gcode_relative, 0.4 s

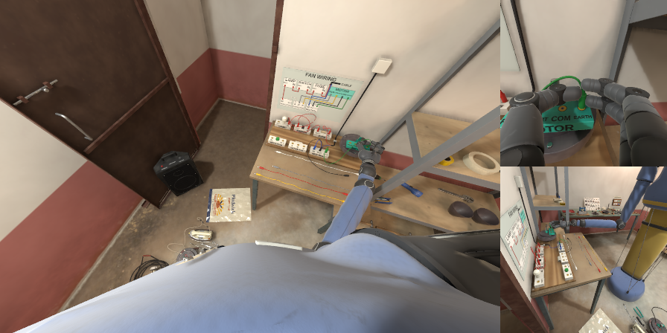R 739 -812 935, 84 -54 -10, -54 -84 1, 1, tips 0 -14 157, 15 5 159, -15 13 160. Base. Camera 122 -12 1735, 53 -4 -84, -8 -100 0

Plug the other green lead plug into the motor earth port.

G91 G1 X-0.1 Y0.5 Z-6.5 A0.0 B0.0 C0.0 S0.0
M100 (thumb) 0.0 7.0 -4.9
M100 (index) 0.0 -6.1 -3.4
M100 (middle) 0.0 -6.2 -3.9
